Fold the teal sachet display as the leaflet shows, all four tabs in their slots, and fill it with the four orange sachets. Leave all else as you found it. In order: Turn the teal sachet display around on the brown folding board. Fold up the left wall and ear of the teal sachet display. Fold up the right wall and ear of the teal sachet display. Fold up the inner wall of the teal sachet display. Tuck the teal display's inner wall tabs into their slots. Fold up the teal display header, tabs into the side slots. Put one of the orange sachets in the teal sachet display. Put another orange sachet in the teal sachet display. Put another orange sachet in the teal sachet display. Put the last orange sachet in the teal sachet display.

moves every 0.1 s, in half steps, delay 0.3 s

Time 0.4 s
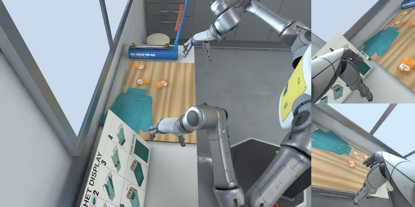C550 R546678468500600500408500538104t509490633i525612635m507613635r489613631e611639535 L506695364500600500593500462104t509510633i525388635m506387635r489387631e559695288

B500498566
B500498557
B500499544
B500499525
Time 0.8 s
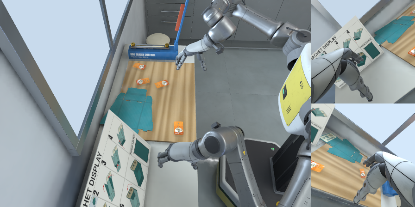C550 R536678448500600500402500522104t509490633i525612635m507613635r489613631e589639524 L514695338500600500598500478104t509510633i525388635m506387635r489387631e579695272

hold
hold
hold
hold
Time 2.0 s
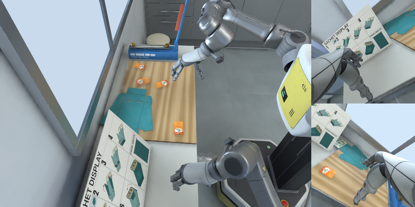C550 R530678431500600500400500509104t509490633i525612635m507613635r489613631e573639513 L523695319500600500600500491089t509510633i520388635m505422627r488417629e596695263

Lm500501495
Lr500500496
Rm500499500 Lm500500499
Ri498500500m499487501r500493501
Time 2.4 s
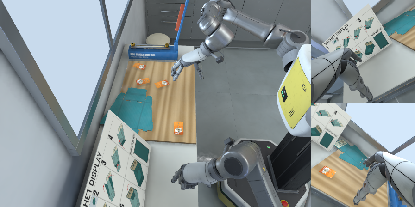C550 R530678431500600500400500509104t509490633i525612635m507613635r489613631e573639513 L523695319500600500600500491074t509510633i517388634m507453582r489457574e596695263

Ri495500500m498454486r499465497
Ri493500499m499443464r500436470
Ri494500499m501455452r500443450
Rm501481465r503472448
hold
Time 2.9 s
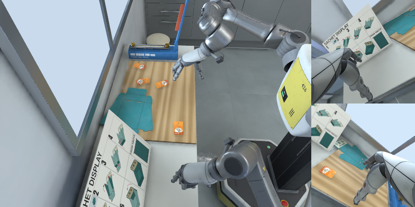C550 R530678431500600500400500509096t509490633i522612635m505591634r488599632e573639514 L523695319500600500600500491074t509510633i517388634m507453580r489457572e596695263

Rm501499493
Rm501500495r500500497
hold
hold
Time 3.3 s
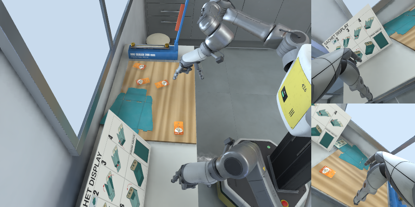C550 R530678431500600500400500509074t509490633i517612634m506547585r489543575e573639513 L523695319500600500600500491074t509510633i517388634m507453580r489457572e596695263

hold
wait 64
R485530472501496504500t501503500i500497501
R466562443500492510500t501506501i500490502
R454580425500490512500t502508500i500488501
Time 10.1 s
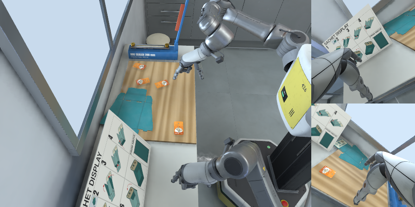C550 R530678431500600500400500509074t509490633i517612634m507547580r489543572e573639513 L523695319500600500600500491074t509510633i517388634m507453580r489457572e596695263

R454578423500490512500t502509500i500488500
R458578424498490514500t502510500i500496500
R459578426498490514500t501505500i500496500
R457578426498490514500i500498500
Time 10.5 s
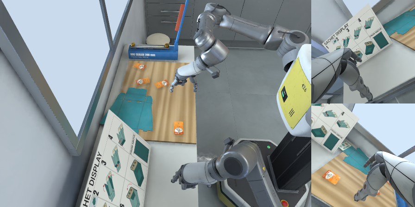C550 R523690420495600501400495504060t510498634i517600635m507547580r489543572e567645506 L523695319500600500600500491074t509510633i517388634m507453580r489457572e596695263

R457582428498490514500t500506500i500492500m500500499r500501499
R470594446498490514500t500502500i499499500m499500500
R484596468498490514500t500501500e496572474
R496566487i500503500m500500501
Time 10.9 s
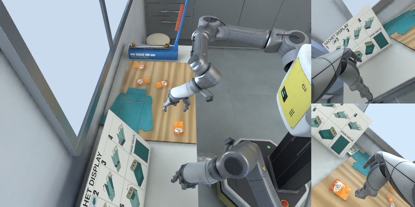C550 R513706404487599500401487497050t511505634i517595635m507547580r489543572e560655493 L523695319500600500600500491074t509510633i517388634m507453580r489457572e596695263

hold
R502502500498498502500
R502498502
hold
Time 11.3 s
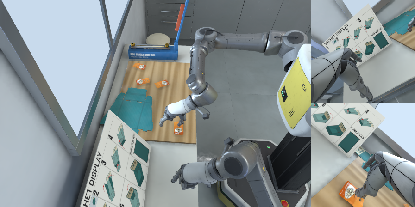C550 R510722398480598499402480492048t511507634i516595635m506547580r489544571e558666487 L523695319500600500600500491074t509510633i517388634m507453580r489457572e596695263

hold
hold
hold
R504496501
hold
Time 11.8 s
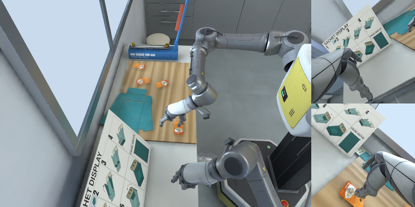C550 R510722398479598498403479492048t511507634i516595635m507547581r489544571e559667487 L523695319500600500600500491074t509510633i517388634m507453580r489457572e596695263

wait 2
R500510490
R499520480
R499522484
R502516500
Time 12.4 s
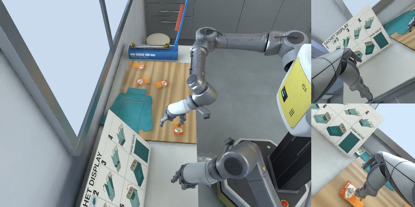C550 R510721398479598498403479492048t511507634i516595635m507547581r489544571e559667487 L523695319500600500600500491074t509510633i517388634m507453580r489457572e596695263

R508508537
R513502575
R516500595
R517500597
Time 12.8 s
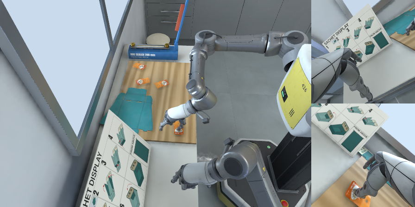C550 R510726395479598498403479492048t511507634i516595635m507547581r489544571e558669485 L523695319500600500600500491074t509510633i517388634m507453580r489457572e596695263

R516500595
R516500595
R518500594
R518500594e556496578
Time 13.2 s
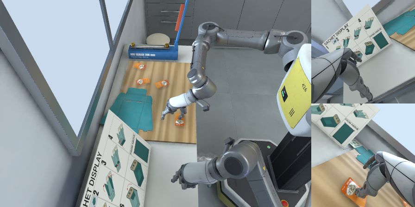C550 R512726414479598498403479492047t512508634i516595635m507547581r489544571e564667500 L523695319500600500600500491074t509510633i517388634m507453580r489457572e596695263

R516500595e559494573
R516500595e563488570
R516500595e564478564
R516500595
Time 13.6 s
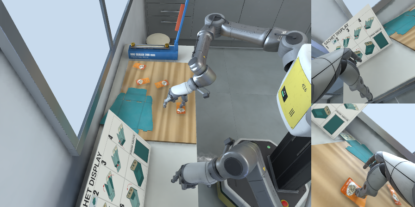C550 R516726432479598498403479492047t512507634i516595635m507547581r489544571e574665517 L523695319500600500600500491074t509510633i517388634m507453580r489457572e596695263

R516500593
R516500595
R518500592
R517496588
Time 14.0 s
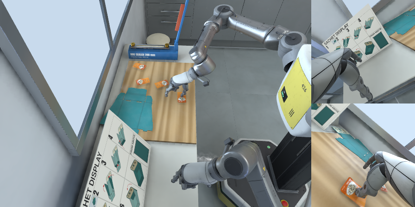C550 R518726452479598498403479492047t512508634i516595635m507547581r489544571e587661531 L523695319500600500600500491074t509510633i517388634m507453580r489457572e596696263

R512478557 L502498502
R504462522
R500468500
hold
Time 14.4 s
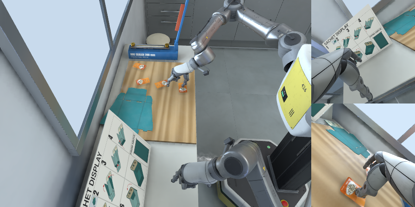C550 R521725470479598498403479492047t512508634i516595635m507547581r489544571e602656542 L523695320500600500600500491074t509510633i517388634m507453580r489457572e596696263

hold
hold
R467492496495508495500 L480504548497508505500t501495501i500503501
R432486492490514490500 L458512597495518509500t501491501i499507501
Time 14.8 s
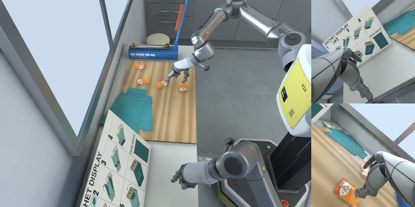C550 R521721471479598498403479492048t511507634i516595635m507547581r489544571e605652543 L523695320500600500600500491074t509510633i517388634m507453580r489457572e596696263

R409486491488516488500 L442518624494522511500t502489501i500509501
R412488493488514488500 L442518624496522511500t502490500i500510500
R415482490486514490500 L446516623496524513500t501492500i500509500
R417480490486516490500 L446516621496524513500t500497500i500504500r500500499
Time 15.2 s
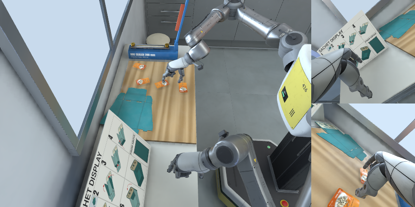C550 R513719469484599495401484499048t511507634i516595635m507547581r489544571e600653540 L517697332497600498599503483063t510503634i516394636m507453580r489457572e589696267

R415482488488516490500 L439518618496522515500t501485500i501516500m500500497r500500497
R413486491488516490500 L433520615496522515500t500499500i500501500m500501500r501500500
R413486491488516490500 L428522610496524513500t500494500i500506500m500501500r500500501
R413484491488516490500 L425520608494524513500t499506499i499494499m500500502
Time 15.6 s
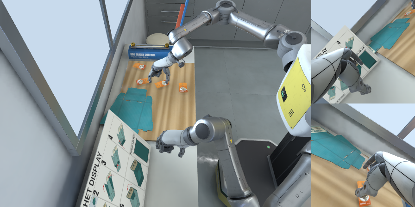C550 R495716467492599487401493510048t511507634i516595635m507547581r489544571e589655532 L504701356489599495594508467050t511494634i516404636m507453580r489457571e573699283

R415484490488516490500 L423522605496522515500
R413484491488516490500 L420522603496522515500
R415492490488516490500 L418524601496524515500
R423504491486518490500 L421528597496524515500
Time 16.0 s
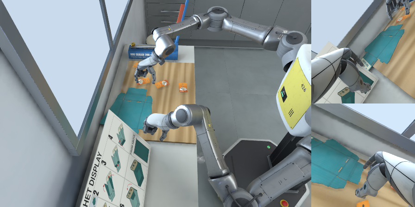C550 R477714465500598479402504521048t511507634i516595635m507547581r489544571e577657520 L488705378481598493587514452043t512490634i516408635m507453580r489457571e562699300

R448534495486518490500 L440556575496524515500
R477560498488516490500 L464580549496522515500
R496550501493512495500 L486564523498514511500
L497526507
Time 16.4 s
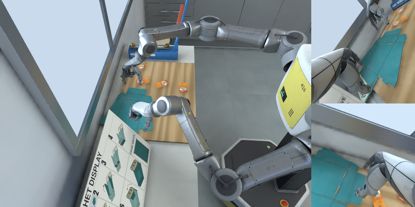C550 R460713462506595469406516531048t511507634i516595635m507547581r489544571e565660503 L471712399472596493577518438048t511493634i516405635m507453581r489457571e554698318

hold
hold
hold
hold
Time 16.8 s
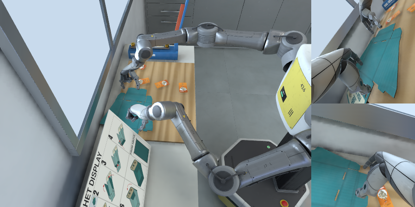C550 R458721462507593464409521536048t511507634i516595635m507547581r489544571e562665497 L468722403467594494570520432048t511493634i516405635m507453581r489457571e555702322

R502498498 L502498498
R503498495 L501498496
hold
L502498498
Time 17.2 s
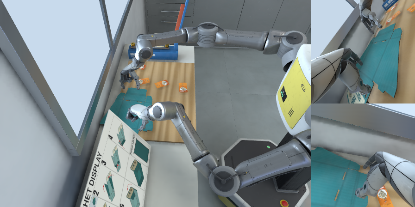C550 R458722462507593464409521536048t511507634i516595635m507547581r489544571e562665497 L467722403466594494570521432048t511493634i516405635m507453581r489457571e555702322

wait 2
R502510500500498498500 L502512500500502500500
R500522500 L502524502
R502524498 L500528502
R506516497 L501518506
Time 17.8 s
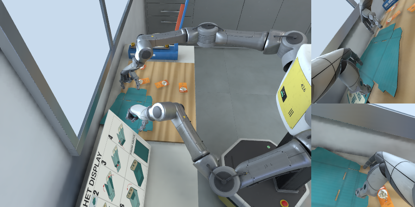C550 R458722462507593464409520536048t511507634i516595635m507547581r489544571e562665497 L467722403466594494570521432048t511493634i516405635m507453581r489457571e555702322

R512506488 L500506512
R515502483 L499502520
R512502486 L497502519
Ri500498500 Lt500497501
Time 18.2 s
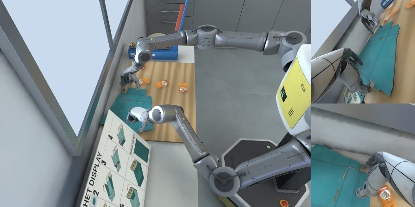C550 R458726462508593464409522535048t511507634i516595635m507547581r489544571e562668495 L467727403466594494570521431048t511494634i516405635m507453581r489457571e556704323

Ri500496500
Lt501495501
R505500495i500495500 L504504497t501494500
R521500494i501495501 L505504495
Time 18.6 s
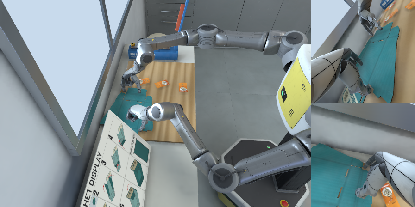C550 R460726460507593464409521536049t511507634i516598635m507547581r489544571e562668497 L467727406467594494570520431051t511496633i516405635m507453581r489457571e556704326

R539500491502496498500 L508502490504498499500t501494500
R563500491504494497500 L515502483t501495500
R583502488506492497500 L520502476506496499500
R595502488506492497500 L523500472506496497500
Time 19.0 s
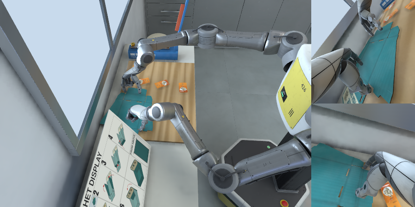C550 R461726459507593464409521536048t511507634i516595635m507547581r489544571e563667498 L467727406467594494570520431049t511494634i516405635m507453581r489457571e556704325

R597500485506490497500i499498500 L522500472506496497500t499503500
R595502484505490495500i499497500 L518500475506496497500t499504500
R593500484505490495500 L516500477505496495500t499505500
R592500482505490493500 L515502479503496495500
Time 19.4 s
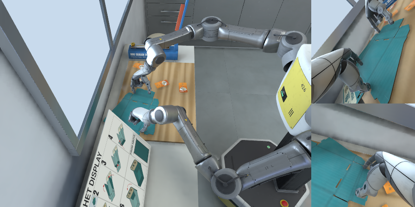C550 R476726457508595468407519532048t511507634i517595636m507547581r489544571e570664511 L470727402468595496572522433042t512487634i516405635m507453581r489457571e558706321

R592502480505490493500 L515502483504496497500t499506500
R592502478505490495500 L514502485506496497500t499507500
R593502476505490495500 L512502488505496495500
R593502476507490495500 L509502492505494495500t499508500
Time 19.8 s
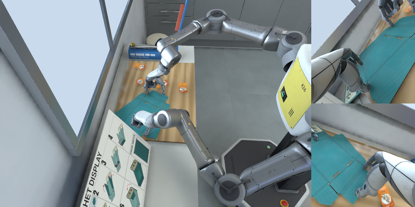C550 R494726455511596473406518527048t511507634i516594636m507547581r489544571e577661521 L473727398470596498574522436043t512489634i516405635m507453581r489457571e560708316

R591500474507488495500 L508502497505494495500
R590500470507488495500i500495500 L506502501506496497500t499508500
R588500468507488495500 L505502505506496497500
R588500467509488494500 L504502513507494495500t499507500
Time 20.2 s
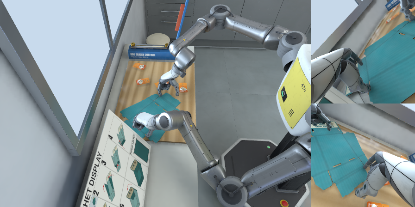C550 R513726451513597478404518522049t511507634i516596635m507547581r489544571e582658526 L476726396473596501576522439045t512490634i516405635m507453581r489457571e561709314

R587500465509486494500i501499500e490488490 L503502520507494495500
R585498461509486494500i501500500 L503504528507494495500e496502525
R582498457509486494500i501501500 L500504535508492497500t500501499
R579498454510484496500 L496504549510492496500t500498500
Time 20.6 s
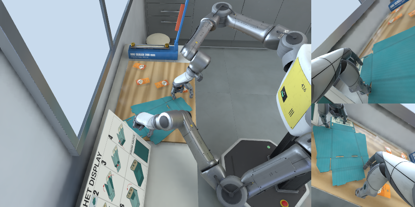C550 R530726445516597485403518515047t511507634i516592635m507547581r489544571e583655527 L476726397476597503579522442050t511495634i516405635m507453581r489457571e562710315

R575500452511482496500i500502500 L494504560509492494500t501495500
R560502457510484496500 L496504560509492494500t501492500
R541504467508488497500i500502500 L497502551508494497500t501491500
R523504480 L499502531506496499500t501492500
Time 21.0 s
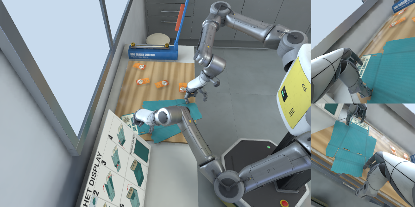C550 R548726438519598493402520507047t511507634i516593635m507547581r489544571e579653523 L476726403479598506582521447056t510501633i516405635m507453581r489457571e560709321

Ri501499501
R502500498502498498500 Lt501495501
hold
hold
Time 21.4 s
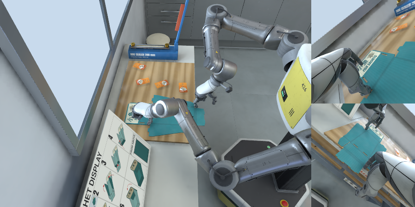C550 R557727432520598500402520500048t511507634i516595635m507547581r489544571e574654517 L474726413483598510585520451049t511494633i516405635m507453581r489457571e558709331

R504478501t501502498i500501499 L500482500t500497500i500502498
R498460502498502500500t501506495i500497497 L499464496t500499500i500506495
R465468498495504505500t502508492i500494494 L503466481i500508492
R428488494493506509500t502509491i500491491 L510486466500502502500i501509491
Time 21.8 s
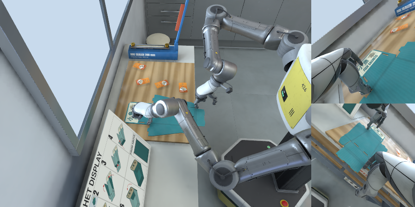C550 R557727431521598501402521499048t511507634i516595636m507547581r489544571e573654517 L475726413483598510585520451048t511493634i516405635m507453581r489457571e558709331

R403502492492506512500t501504495i500491491 L513502455t500496499i500502501m500500499
R399504493492506512500t501503497i500496495 L513506455500502500500t501483496i501509501m500500497r500500498
R400504495492508514500i500497498 L513504455500502500500t501498497i500502497m500500499r501500500
R402504495490508514500 L515502457t501500495i500500495m500500501r500500501
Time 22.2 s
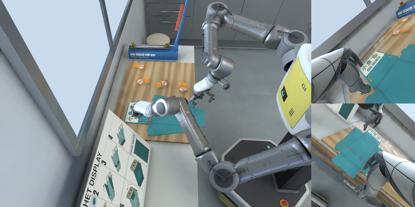C550 R552722431519598498402519500037t513515627i516589631m507547581r489544571e574651517 L475721411482598510585521451042t512492634i516414628m507453581r489457571e558708327

R401504493490508514500t500501499 L514502455500502500500t501501493i500498497r500500501
R401504493490508514500t500501501i501498499m500500499 L513504457t501498495
R399504493490508514500t500506500i501493498m500500497r500500498 L513506457500504498500t501497496e511498459
R402508495490508514500t500499500i500500499m500500499r500499501 L509510460t501498497
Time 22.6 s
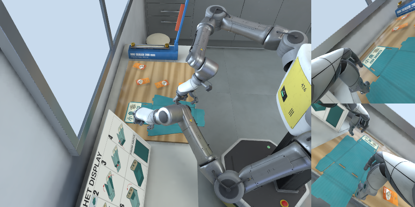C550 R529723429511599491401511505030t514519622i516581624m507547581r489544571e573654516 L477723401481598511584521450033t513485630i517419624m507453579r490457571e561710319

R410522497491508516500t500500499i499502501m500500501 L501520471t501497498
R423534501491508516500 L494530487500502500500t500494501i501507498m500500499r500500499
R454528502 L493522497t501487500i502514496m500500496r500500497
R484512501 Lt500500499i499498500m500500501r500500501
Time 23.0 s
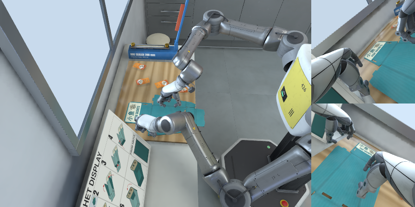C550 R508724428503599484401504510024t515522623i517577622m507547579r489544570e570658511 L480724392482598511583521448030t514482623i517419624m507453580r489457571e564711311

R500500500 Lm500500502r500500501
hold
hold
hold
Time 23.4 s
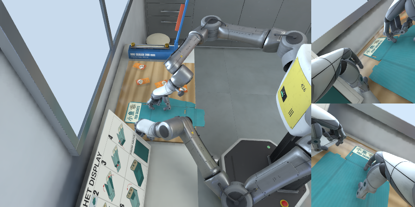C550 R496729427496598480401499513027t515520622i517581624m507547580r489543572e568663509 L478729390482598511582521447017t516473623i518428621m507453578r489457570e565712310

hold
L502498502
hold
hold
hold
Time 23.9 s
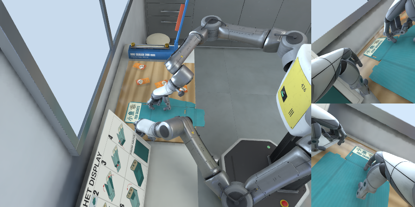C550 R497729427495598480401498513027t515520622i517581624m507547580r489543572e568663509 L478729390482598511582521447028t515480622i517419623m507453580r489457571e565712310

R500508500500502502500 L500506502
R498516502 L499514504
R500516502 L501512508
R500514502t500500501 L502504510
L502502512
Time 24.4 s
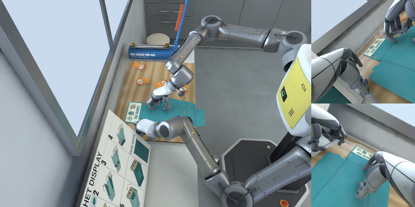C550 R496730427495598480401498513027t515520622i517581624m507547580r489543572e568664509 L478729391482598511582521447028t515480622i517419623m507453580r489457571e565712310

L502500510
L501496506t500500501
Rt500501502i500501500 L501490504
L501482504
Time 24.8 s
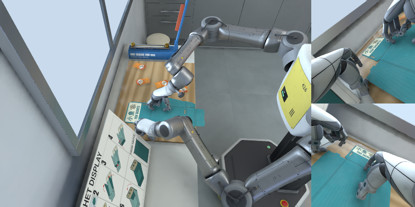C550 R496731427494598480401497514028t515520621i517581624m507547580r489543572e568665508 L478730392482598511582521447028t515480622i517419623m507453581r489457571e565713312

Rt500501503 L502478502t500499500
L501492494
Rt500501503 L500512486t500498499
L498520488
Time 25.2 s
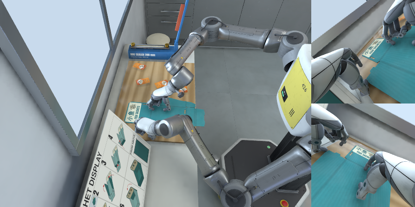C550 R496731427495598480401498514028t515520621i517581623m507547580r489543572e568665508 L478729393482598511582521447029t514481623i517419623m507453581r489457571e565712312

L500512498
Rt500500503 L501504508
L502500512t500501500
L502496510502500500500
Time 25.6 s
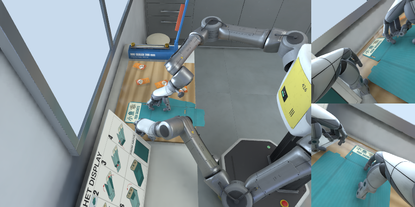C550 R496731427495598480401498514028t515521621i517581623m507547580r489543572e568664508 L478730391482598511582521447027t515479622i517419623m507453581r489457571e565713311

Rt500500503 L501492506506500499500
L501486504510500498500
L502482502512500498500
L503476504518500497500t500499500
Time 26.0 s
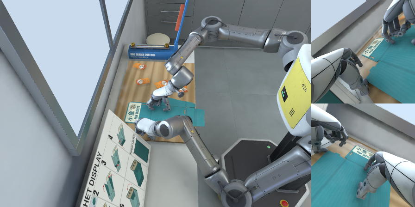C550 R496731427495598480401498514027t515521622i517581623m507547580r489543572e568664508 L478730393482598511582521447028t515480622i517419623m507453581r489457571e565713312

L503472504524500496500
L501470506528500495500t500498500
L502468510530500497500
L503464516532500497500
